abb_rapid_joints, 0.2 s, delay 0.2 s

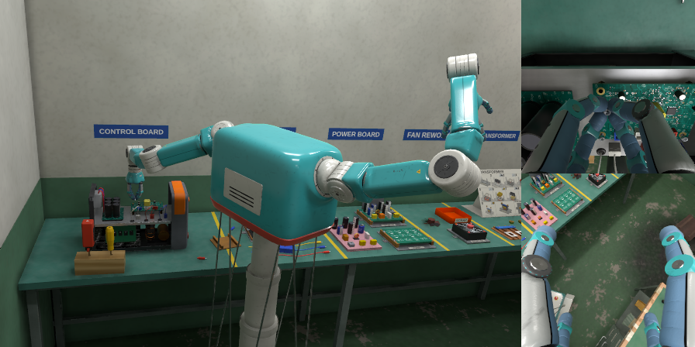R joints 31 107 30 102 -70 102 -33, 329 -452 793, 67 9 -74, -31 -87 -38, 126, tips 0 -73 123, 72 0 123, 0 72 123, -72 0 123. L joints -48 47 55 59 -114 82 -54, -127 783 212, -1 0 -100, 94 34 -1, 6, tips 0 9 123, 10 0 124, 0 -11 124, -10 0 123. Torso joints 663. Base. Camera -954 -1001 1011, 63 70 -32, 76 -65 8
T_ROB_R: MoveAbsJ [31.1,106.6,29.7,101.7,-69.6,101.7,-32.9], vmax, fine, tool0;
T_ROB_R: g_MoveTo 126.1;
T_ROB_R: Set_thumb [0.0,-72.6,123.2];
T_ROB_R: Set_index [72.4,0.0,123.3];
T_ROB_R: Set_middle [0.0,72.4,123.3];
T_ROB_R: Set_ring [-72.4,0.0,123.3];
T_ROB_L: MoveAbsJ [-47.5,47.0,55.1,59.2,-113.7,81.7,-54.3], vmax, fine, tool0;
T_ROB_L: g_MoveTo 6.3;
T_ROB_L: Set_thumb [0.0,8.7,123.4];
T_ROB_L: Set_index [9.7,0.0,123.7];
T_ROB_L: Set_middle [0.0,-11.0,123.6];
T_ROB_L: Set_ring [-9.7,0.0,123.4];
Set_torso [663.2];
Set_base [0.0,0.0,0.0];

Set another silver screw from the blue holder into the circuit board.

T_ROB_R: Set_middle [0.0,72.3,123.3];
T_ROB_R: Set_ring [-72.3,0.0,123.3];
T_ROB_L: MoveAbsJ [-46.1,47.8,54.2,54.8,-113.9,79.9,-56.9], vmax, fine, tool0;
T_ROB_L: g_MoveTo 0.0;
T_ROB_L: Set_thumb [0.0,6.7,122.3];
T_ROB_L: Set_index [5.9,0.0,121.9];
T_ROB_L: Set_middle [0.0,-7.7,121.9];
T_ROB_L: Set_ring [-6.1,0.0,121.3];
Set_base [0.1,0.0,0.0];
